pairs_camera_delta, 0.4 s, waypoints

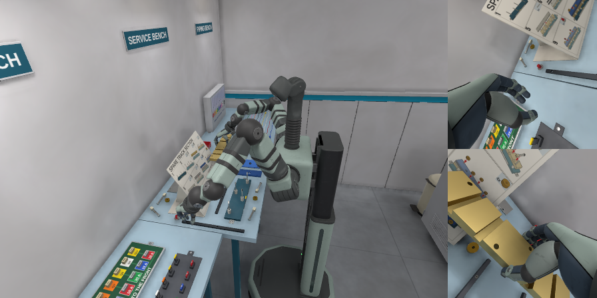R -11 -24 1534, 7 88 47, -96 -6 25, 52, tips 14 7 105, 18 71 105, 3 72 105, -10 72 102. L -138 282 950, 6 88 47, 76 27 -60, 22, tips 12 -22 104, 20 -57 105, 5 -57 105, -9 -34 55. Base. Camera 842, -6 -88 -48

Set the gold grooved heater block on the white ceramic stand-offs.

R: position x=+4 y=-4 z=-8 rotation rx=+0.3 ry=-0.1 rz=+0.3 grip=-15 thumb thumb_x=+4 thumb_y=+45 thumb_z=-15 index index_x=-1 index_y=-26 index_z=-5 middle middle_x=+0 middle_y=-14 middle_z=-3 ring ring_x=+0 ring_y=-6 ring_z=+0 | L: position x=+5 y=+0 z=-4 rotation rx=+0.3 ry=-0.2 rz=+0.3 grip=+1 thumb thumb_x=+0 thumb_y=+0 thumb_z=+0 index index_x=+0 index_y=+0 index_z=+0 middle middle_x=+0 middle_y=+0 middle_z=+0 ring ring_x=+0 ring_y=+0 ring_z=+0 | base forward=-94 left=+35 turn_left=+0.1
